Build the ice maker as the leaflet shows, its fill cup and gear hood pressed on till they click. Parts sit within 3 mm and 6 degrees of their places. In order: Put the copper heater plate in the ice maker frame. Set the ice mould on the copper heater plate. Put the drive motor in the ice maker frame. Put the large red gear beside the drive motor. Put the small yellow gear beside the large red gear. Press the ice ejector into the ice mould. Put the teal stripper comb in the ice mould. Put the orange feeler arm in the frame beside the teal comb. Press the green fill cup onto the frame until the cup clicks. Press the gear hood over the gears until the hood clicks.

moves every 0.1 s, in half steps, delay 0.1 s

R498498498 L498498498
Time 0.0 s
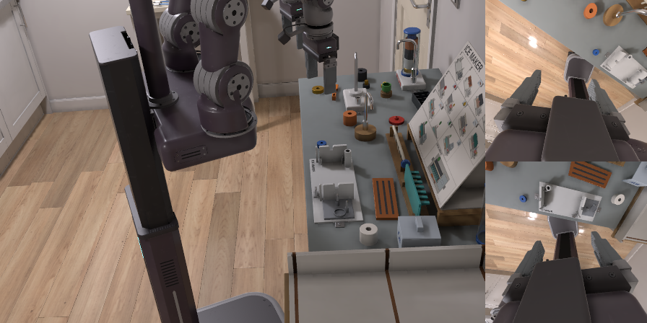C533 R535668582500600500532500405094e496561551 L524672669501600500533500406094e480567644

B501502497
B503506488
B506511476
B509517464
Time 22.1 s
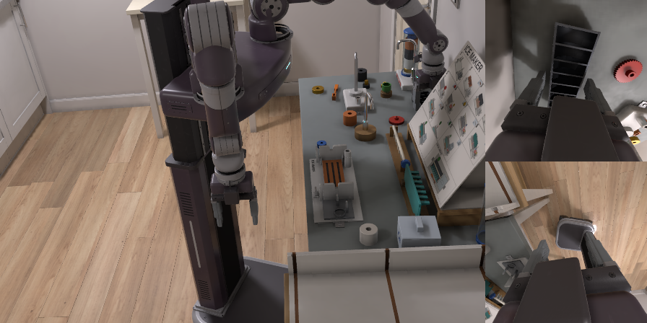C533 R476721516500600500400500505074e477594507 L633743673500600500400500493078e585635669

hold
Re496496519
Re496496519
hold
R500500502 L498500502
Re498498519
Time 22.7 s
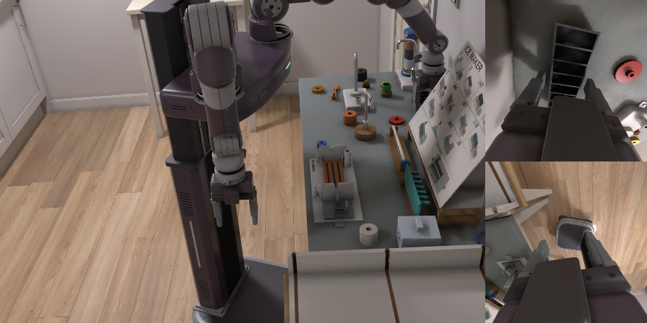C533 R476721517500600500400500505074e477594507 L633743673500600500400500493078e585635669

Re496498519
Re495496522
Re495496522
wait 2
L500498502500500500460
L500498502500500500460
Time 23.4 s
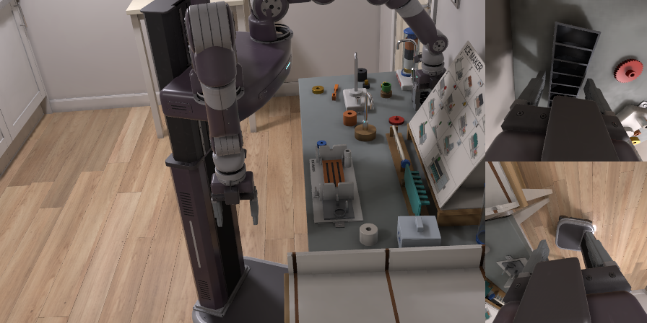C533 R476722517500600500400500505074e477594507 L633743673500600500400500493064e585636669

L498498500500500500460
L498498500500500500490
L498498500500500500490
L498498500500500500490
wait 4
L498486500
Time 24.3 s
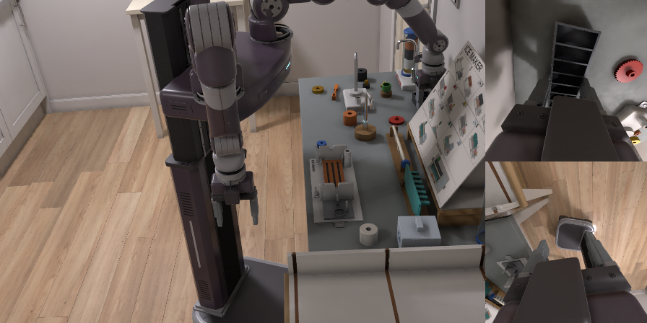C533 R476722517500600500400500505074e477594507 L633743673500600500400500493058e585636669

L494470501
L482448500500502500500
L467428497
L453414492500502500500
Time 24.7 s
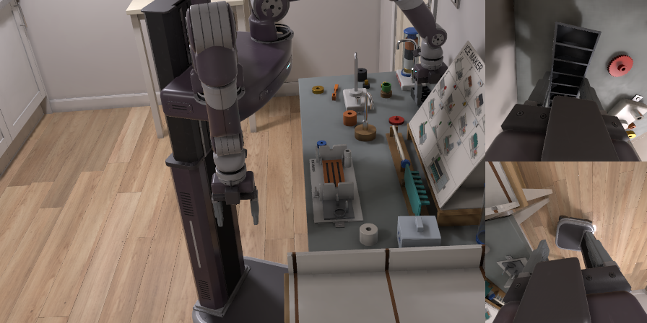C533 R476721517500600500400500505074e477594507 L630736673500600500400500494058e584629669

L444408490
L440404487500502502500
L439406483
L438408479498504502500
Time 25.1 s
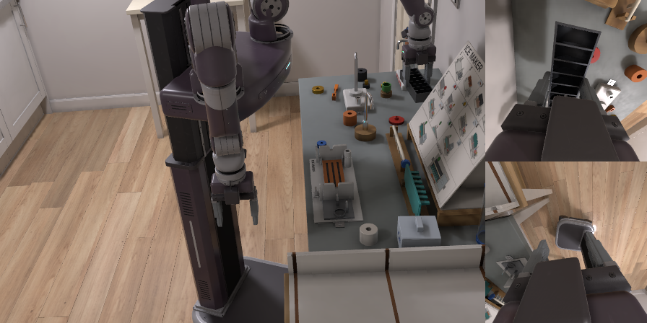C533 R476722517500600500400500505074e477594507 L619717671501600501400501495058e578606668

L435412475
L432418470
L429424465500502500500
L426430453500504500500
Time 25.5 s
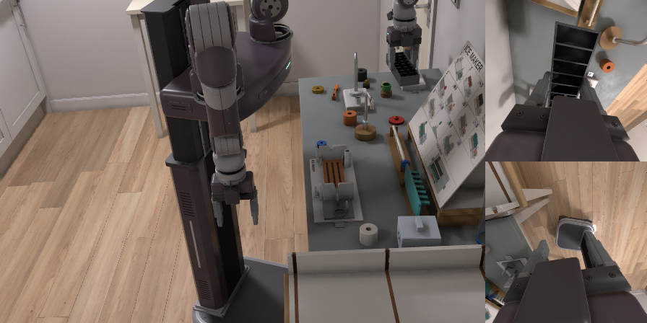C533 R476722517500600500400500505074e477594507 L605699665501600500400501496058e567587664

L424440445
L425458437498502502500
L425472429498504502500
L430492423
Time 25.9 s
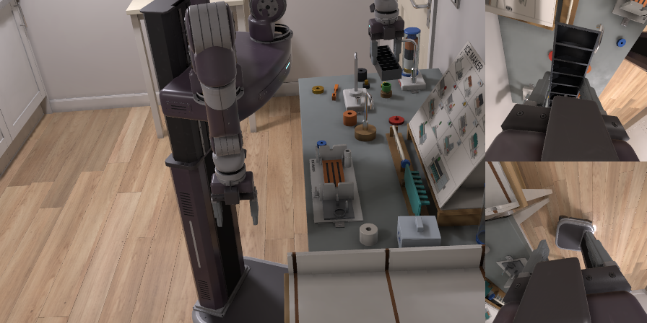C533 R476722517500600500400500505074e477594507 L589688652501600500400501498058e553574657

L433508421500502502500
L437518418
L440524415498502500500
L440526415498504500500
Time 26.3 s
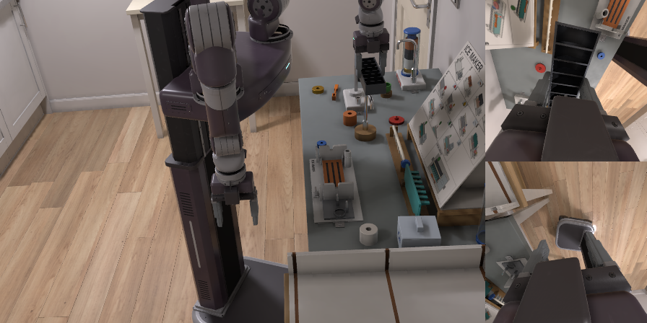C533 R476722516500600500400500505074e477594507 L573692632501600501400501500058e545572644

L441526417
L440526415
L440528415498502500500
L443530416
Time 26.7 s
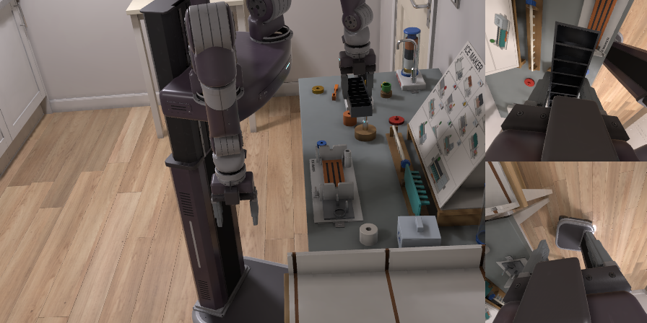C533 R476722516500600500400500505074e477594507 L562697615501600501400501501058e543575633

L443536418498502502500
L443542420498504500500
R498498502 L447550426
L453560435498502500500
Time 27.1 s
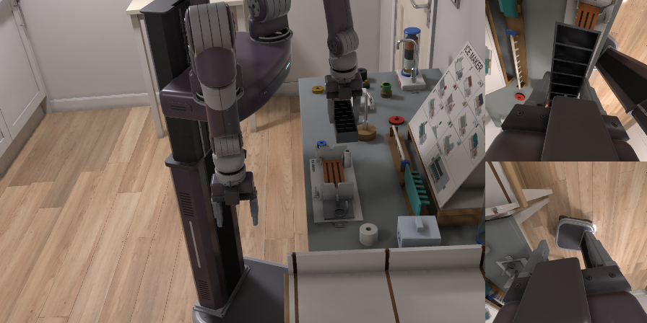C533 R476722516500600500400500505074e477594507 L550706598501600501400501504058e538582618

L459568444498502502500
L471566463
L485558481498502500500
L494540493
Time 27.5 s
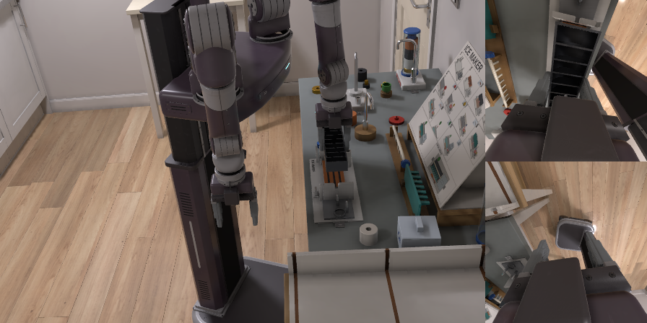C533 R476722516500600500400500505074e477594507 L543721587500600501400500505058e535595604

L496526501
hold
L498500500
hold
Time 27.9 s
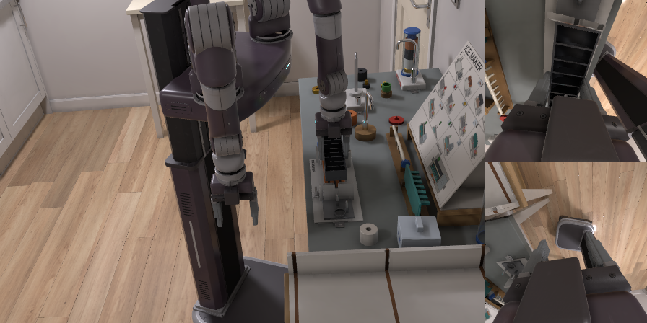C533 R476722516500600500400500505074e477594507 L543726586500600500400500505058e535602601

hold
hold
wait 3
L498498502506500501500
L498498502511498502500
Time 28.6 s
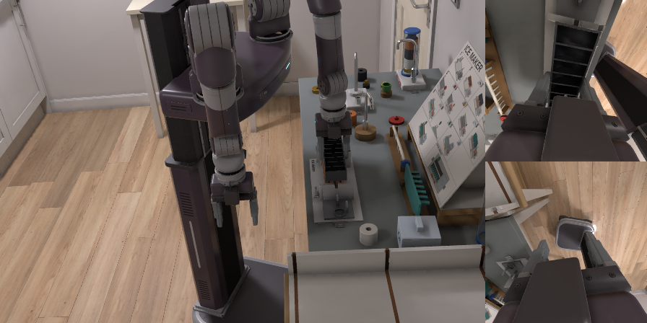C533 R476722516500600500400500505074e477594507 L543726586500600500400500505058e535602601

L498504502508498500500
L500508500
L500506500
L498502500
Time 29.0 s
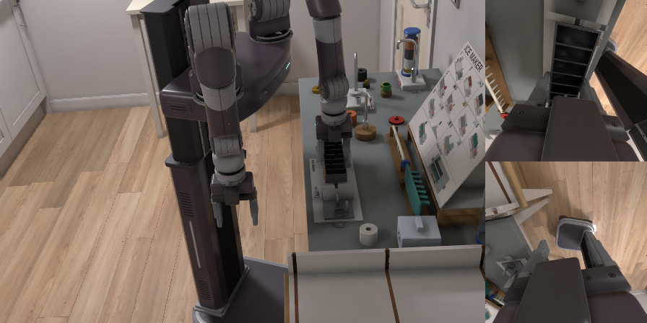C533 R476722516500600500400500505074e477594507 L543728586499600506400499505058e535604599

L498502500494500499500
L498506502490500500500
L501510504
L499514504
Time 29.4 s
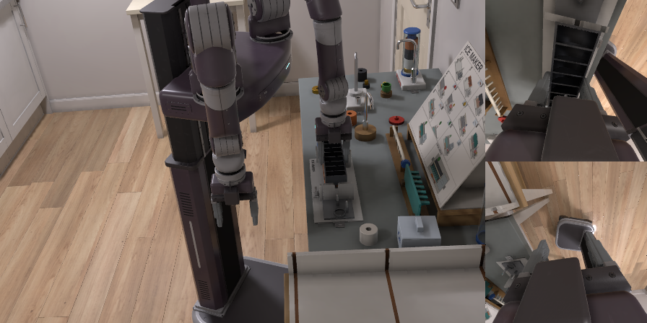C533 R476722516500600500400500505074e477594507 L542730586499600502400499505058e536605600

L498520502
L498526502
L499524504
L499522504
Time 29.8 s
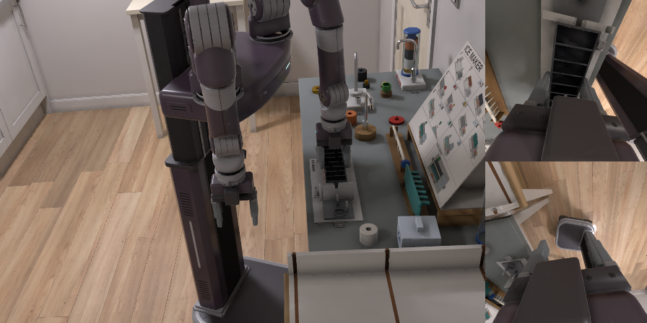C533 R476722516500600500400500505074e477594507 L543735586499600502400499505058e537609598

Re498500500 L498516502e506516489
L498510502
L498506502
L498504502
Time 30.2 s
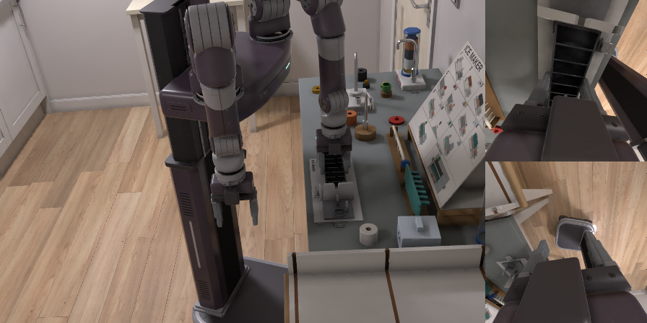C533 R476722516500600500400500505074e477594507 L543739586499600502400499505058e538614596

hold
hold
hold
L499504504500500500514
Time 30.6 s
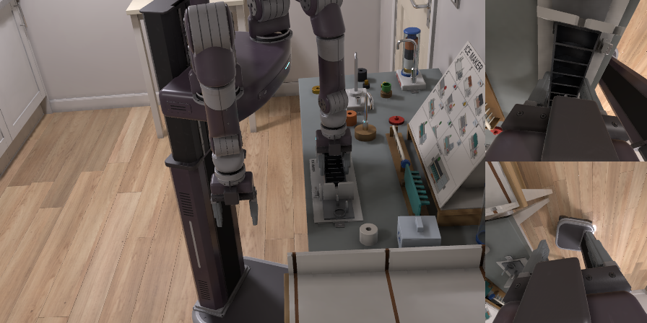C533 R476722516500600500400500505074e477594507 L543740586500600501400500505058e538614596

hold
hold
hold
hold
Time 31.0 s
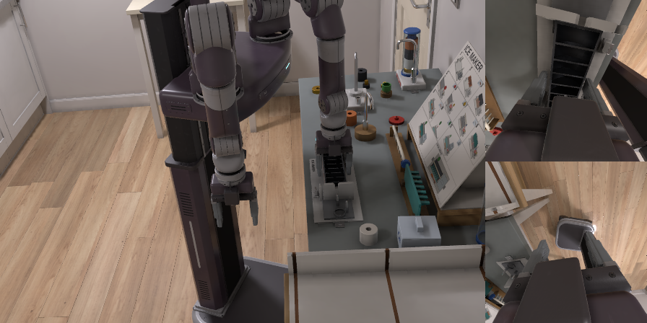C533 R476722516500600500400500505074e477594507 L543740586500600501400500505072e538614596

hold
L498486502
L498470502
L501452512500502502500
L504440526498502502500
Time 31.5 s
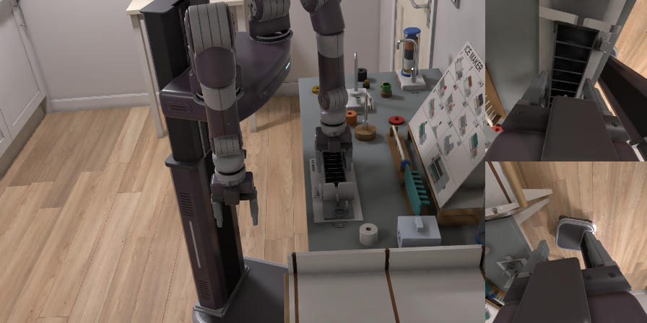C533 R476722516500600500400500505074e477594507 L543736586500600501400500505072e537612597

L506444556498502502500
L511456586499502504500
L514470601498502502500
L516480609
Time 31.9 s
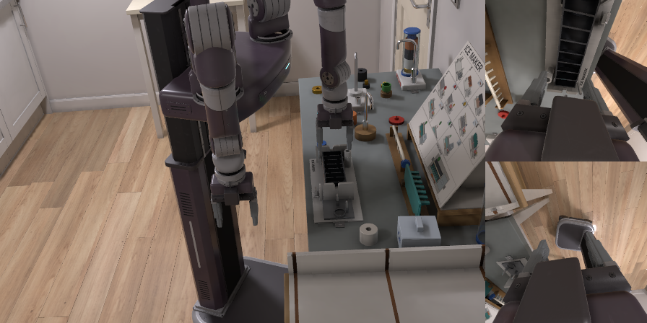C533 R476722516500600500400500505074e477594507 L545725599497600499400497506072e539600608

L516488611500502500500
L514492612500504500500
L514494610
L516496609502502498500
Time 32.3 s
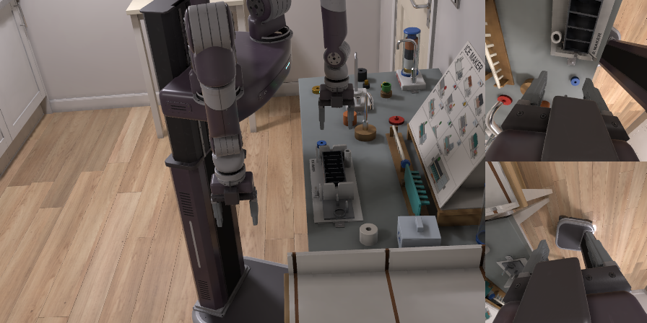C533 R476722516500600500400500505074e477594507 L549722622497600498400498509072e540597630

L518496609502502498500
L522496608502502498500
L524496607502502498500
L526496607502502498500e524496571
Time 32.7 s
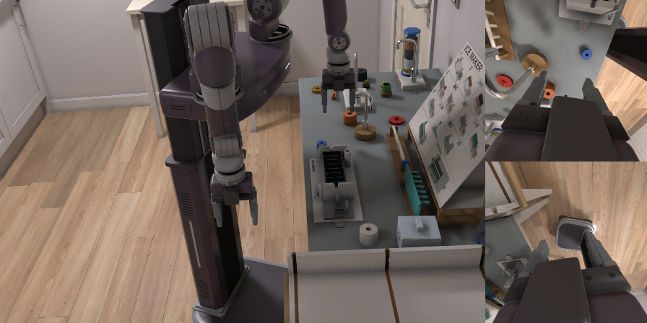C533 R476722516500600500400500505074e477594507 L554721645499600497401499510072e540596649

L528496607e532494569
L532496606504502499500e529498567
L534496605e524500564
L536496605504502499500
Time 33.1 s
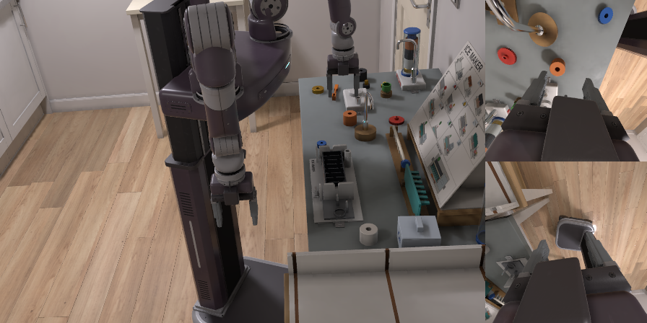C533 R476722516500600500400500505074e477594507 L561720667500600497401500512072e542595665

L539496604503502497500
L541494604504502499500
L545494601504502501500
L547494602504502499500
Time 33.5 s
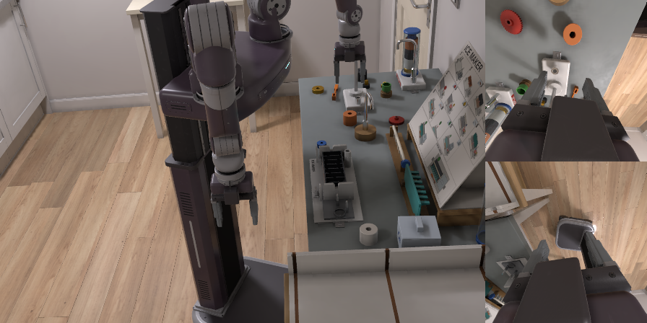C533 R476722517500600500400500505074e477594507 L570718689500600498401500514072e545597678

L549498600504504499500
L548502598
L546508598
L546516598502502500500
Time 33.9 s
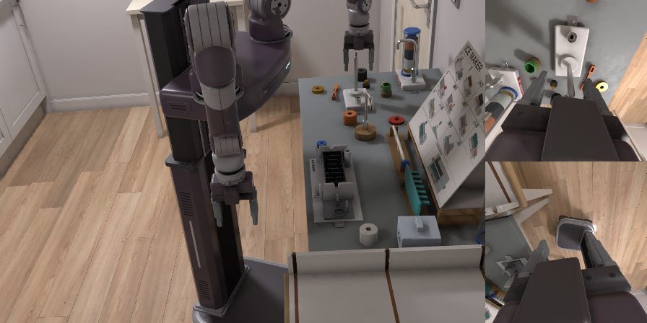C533 R476722517500600500400500505074e477594507 L581718710500600499401500516072e549601689

L542534589502504500500
L538550578
L526556552502502500500
L513556530
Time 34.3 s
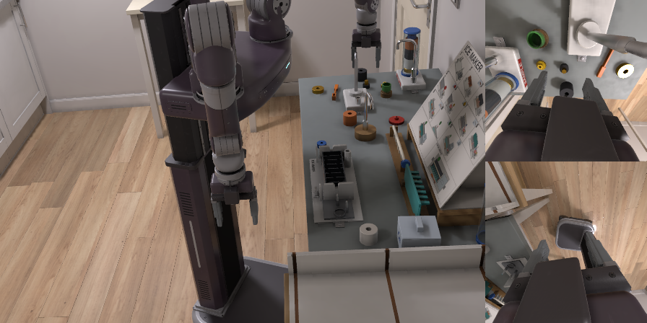C533 R476721517500600500400500505074e477594507 L590726727500600499402500518072e555613700

L505544513
L500528502
L498512500
L498502500502502500500
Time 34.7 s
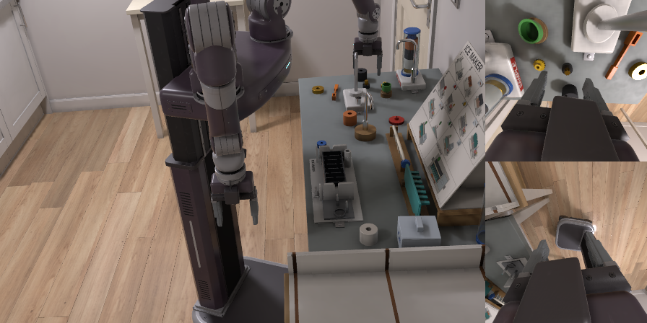C533 R476721517500600500400500505074e477594507 L591735730500600500402500518072e557623703

hold
hold
hold
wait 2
L498510498500500500462
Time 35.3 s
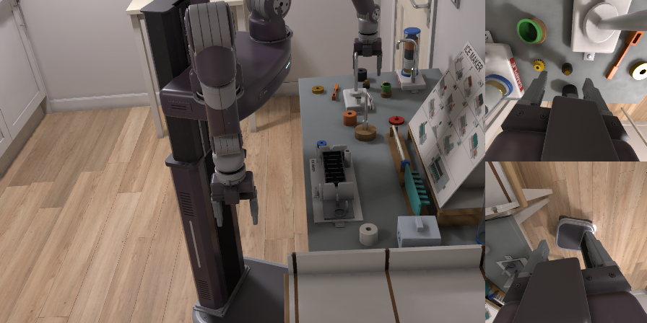C533 R476721517500600500400500505074e477594507 L591735730500600500402500519072e557623703

L495522497
L498532498
L498532500
L498528498
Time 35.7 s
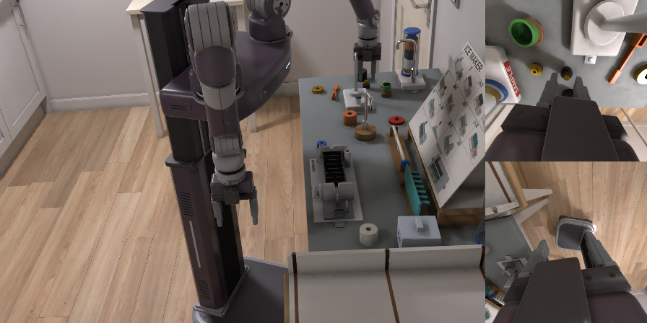C533 R476721517500600500400500505074e477594507 L591740729500600500402500519034e558627703

L498518500
hold
hold
hold
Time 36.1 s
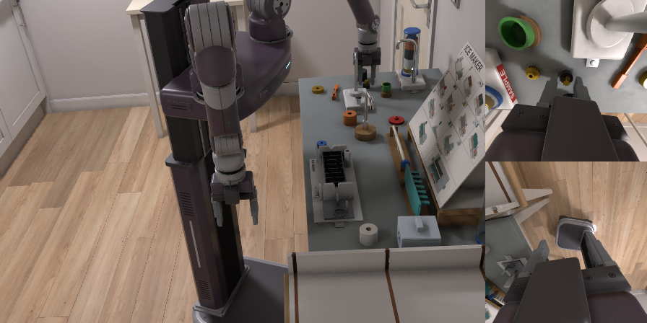C533 R476721517500600500400500505074e477594507 L590744729500600500402500519034e559630704

L500498498500500500466
hold
L498500500
hold
hold
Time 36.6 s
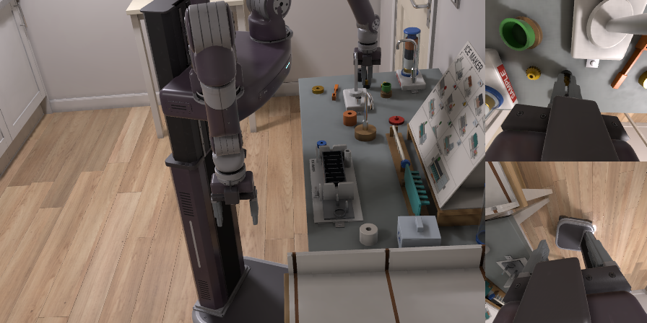C533 R476721517500600500400500505074e477594507 L590744729500600500402500519010e559630704

hold
L498486500
L498470498
L501442494500498500500
L500420484500494500500
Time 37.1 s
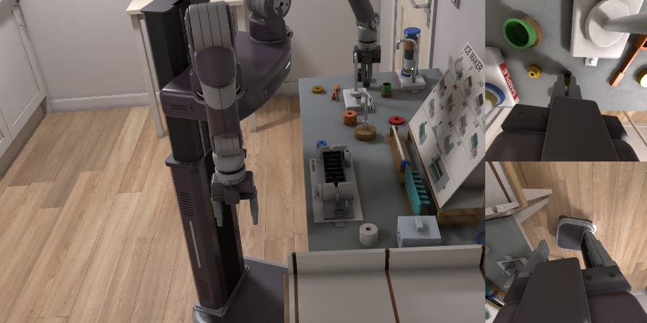C533 R476721517500600500400500505074e477594507 L590741729500600500402500519010e558628703

L500412461500488500500
L497414439500484500500
L498432418498478500500
L500452406498474500500e491452441
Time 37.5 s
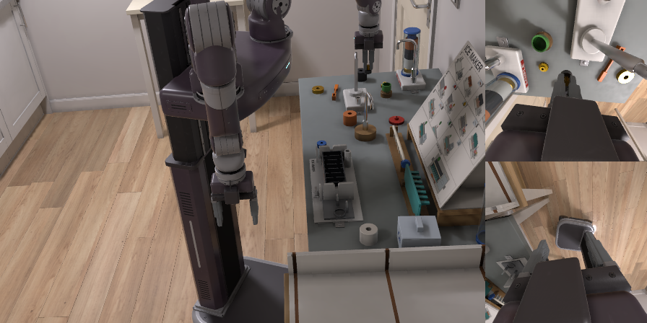C533 R476721517500600500400500505074e477594507 L590723721501600501401501511010e556611696

L500470398498472500500e490466437
L499484394498470502500e497478439
L499494392498470502500e503484440
Re500500500 L500500389498470500500e507488441
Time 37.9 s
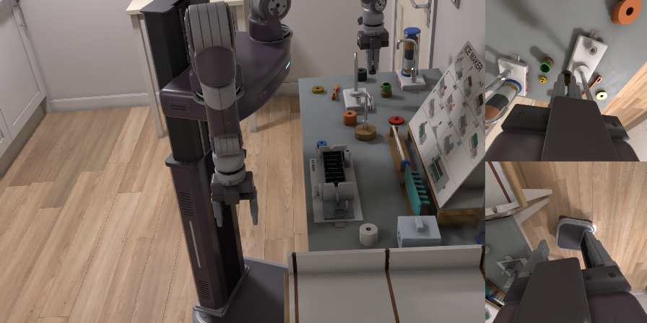C533 R476721517500600500400500505074e477594507 L591716700500600501400500490010e554602683

L500504389498470498500
L499504392498470498500
L501504391498468500500
L501504391498470500500
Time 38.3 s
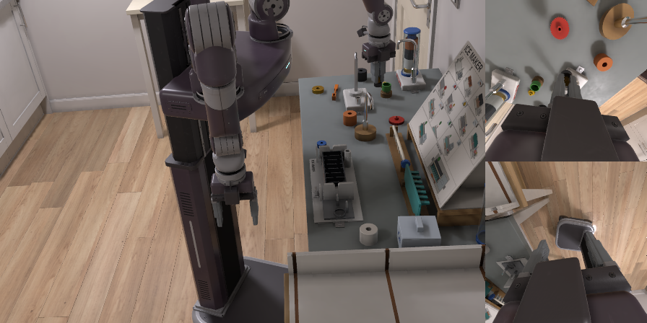C533 R476722517500600500400500505074e477594507 L591717676500600501405501469010e555600670

L501504391498470500500
L499506392498470498500
L499506392498470498500
L501504391498468500500
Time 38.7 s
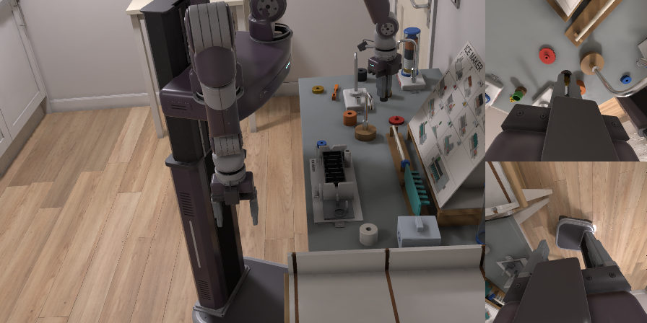C533 R476722516500600500400500505074e477594507 L591718652500600501415501448010e556601656

L501504391498468500500
L501504391498470498500
L496504390498470498500
L493504393498470500500
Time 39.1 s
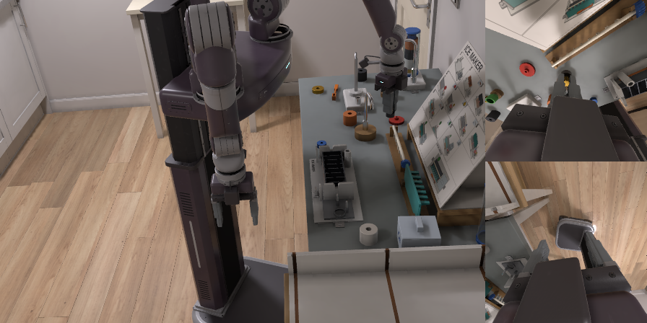C533 R476722516500600500400500505074e477594507 L591719628500600502429501430010e556604642

L486504392498468500500
L481504394498466498500
L470504394498466498500
L463504398496468501500
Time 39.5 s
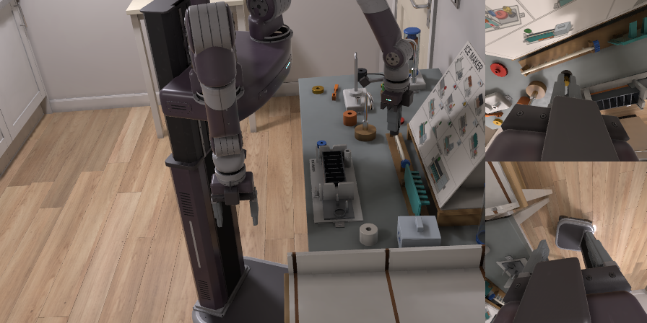C533 R476722516500600500400500505074e477594507 L588721605500600502447501415010e554608628

L456504401496468501500
L448504405498466498500
L439504411498466498500e461520453
L432504415498468500500
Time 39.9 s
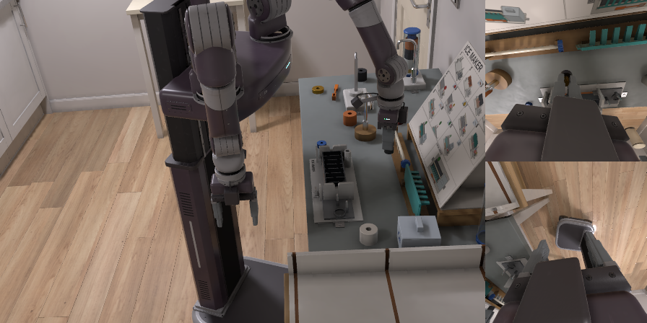C533 R476722516500600500400500505074e477594507 L579722583500600501469501405010e548611616

L425502422498470500500
L420502426498468500500
L418504428498468500500
L418504428498470500500
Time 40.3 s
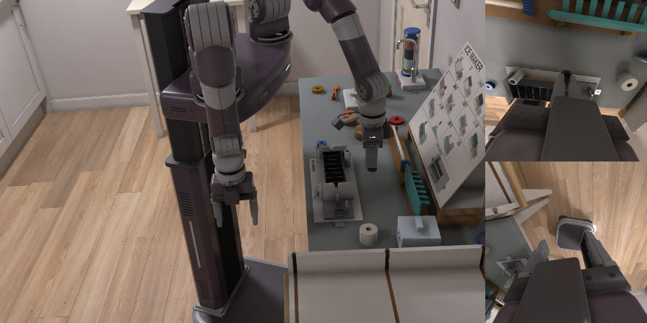C533 R476722516500600500400500505074e477594508 L563723566501600501493501400010e539615606

L418506428498470500500
L422510435498472500500
L435518447498478500500
L455528463498484500500
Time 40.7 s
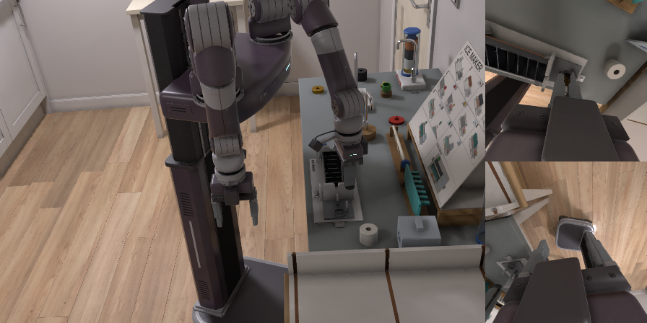C533 R476722516500600500400500505074e477594508 L544725549501600501517500401010e527621596

L475544479498490500500
L491552496
L498542500
L500526502
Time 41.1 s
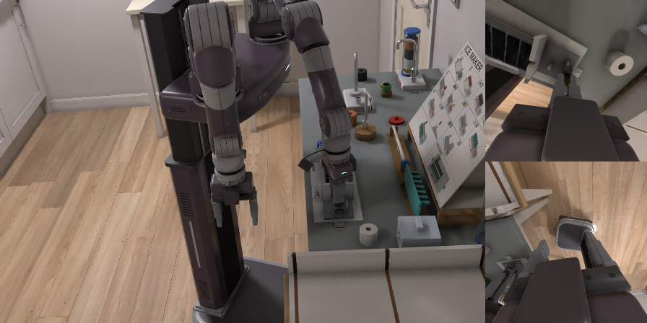C533 R476722516500600500400500505074e477594508 L540733545500600500522500403010e526629594

L498510502
L498502502
hold
hold
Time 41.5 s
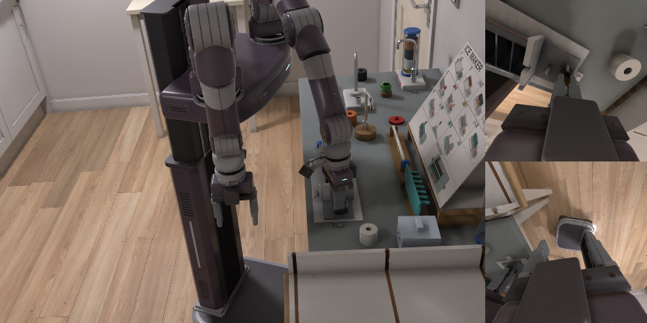C533 R476722516500600500400500505074e477594508 L540737545500600500522500403010e526632593

hold
hold
hold
L501498504
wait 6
L499500504
L499504504
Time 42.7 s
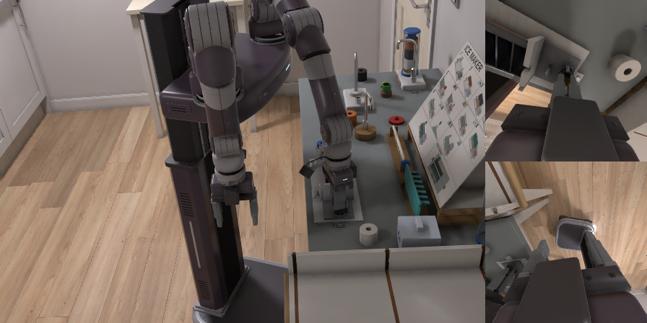C533 R476722516500600500400500505074e477594508 L540737545500600500522500403010e526632593

L501506504
L500508502
L498506502
L498502502
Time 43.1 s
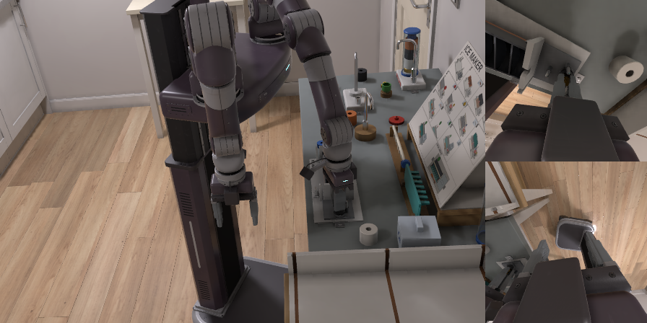C533 R476722516500600500400500505074e477594508 L540739545500600500522500403010e526633593

L498504502
L498506502
L498506502
hold
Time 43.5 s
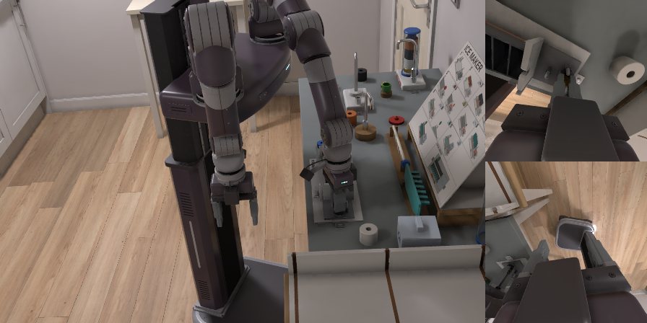C533 R476722516500600500400500505074e477594508 L540740545500600500522500403010e526634593

hold
L498510502
L498514502
L497514505
L497516505
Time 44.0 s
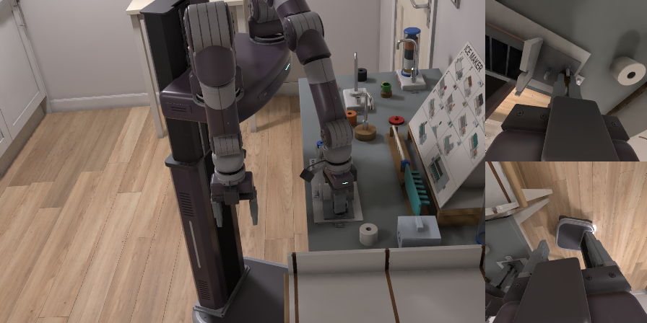C533 R476722517500600500400500505074e477594508 L540740545501600500522500403010e526635593

L497518503
L497520503
hold
L499516504
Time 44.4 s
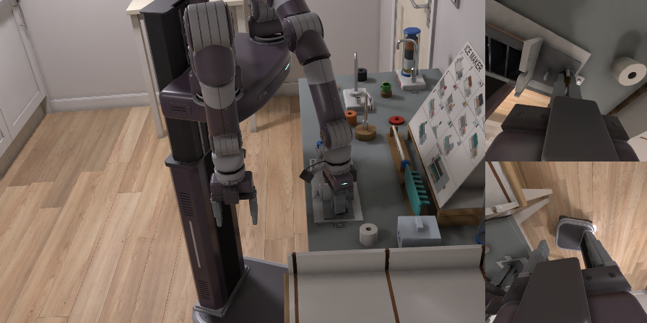C533 R476721517500600500400500505074e477594508 L540741545501600500522499403010e526635593

L499510504
L499502504
L499498504
L498496502
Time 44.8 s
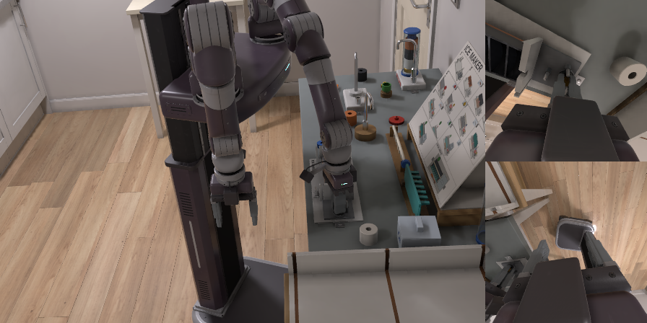C533 R476722516500600500400500505074e477594508 L540741545501600500522499403010e526635593

hold
hold
L498496502498500500511
hold
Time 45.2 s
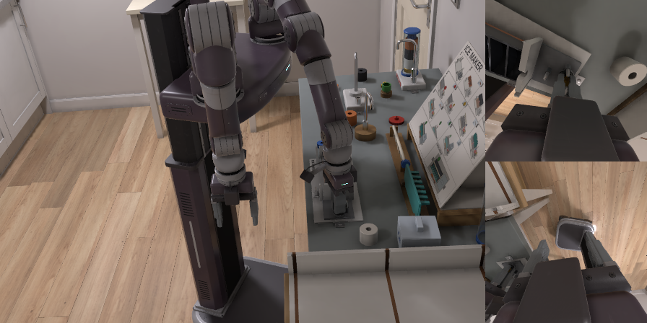C533 R476722516500600500400500505074e477594508 L540741545500600500522500403010e526635593

hold
L499498504
hold
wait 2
L498486502
